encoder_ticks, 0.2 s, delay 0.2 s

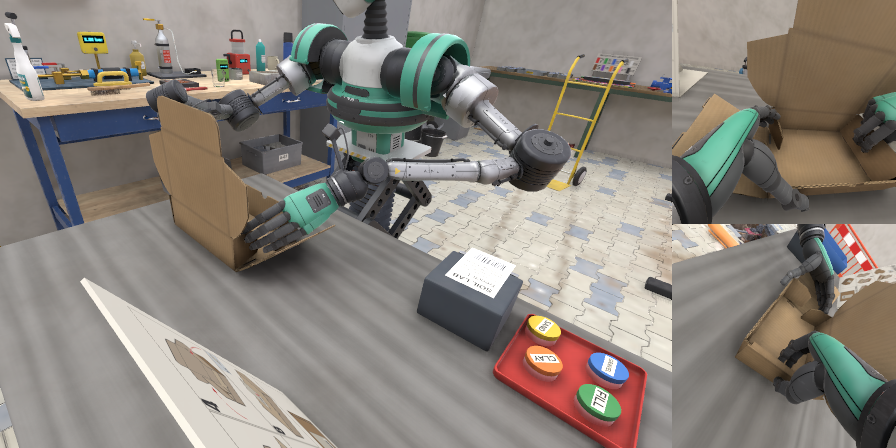R joints 62 19 -42 77 74 -88 -55, 546 -36 48, 5 -4 -100, -7 100 -5, 18, tips 15 34 123, 24 67 125, 6 66 125, -10 42 57, -22 41 51. L joints 24 69 -34 122 40 -29 86, 514 166 60, 23 -71 -66, -97 -25 -7, 96, tips 15 23 117, 21 -117 117, 4 -117 118, -12 -118 115, -29 -115 94. Torso joints 238. Base. Camera 871 670 409, -64 -59 -49, -70 71 7
2750,2260,1566,2921,2890,1045,1420,18,15,34,123,24,67,125,6,66,125,-10,42,57,-22,41,51,2325,2831,1657,3436,2503,1713,3031,96,15,23,117,21,-117,117,4,-117,118,-12,-118,115,-29,-115,94,238,0,0,2048

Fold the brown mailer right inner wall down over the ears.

2797,2218,1507,2850,2841,1003,1442,18,15,33,123,23,67,125,6,66,125,-10,42,56,-22,41,52,2342,2824,1640,3422,2537,1698,3013,96,15,23,117,13,-110,119,3,-117,118,-13,-118,115,-29,-116,93,237,0,0,2048
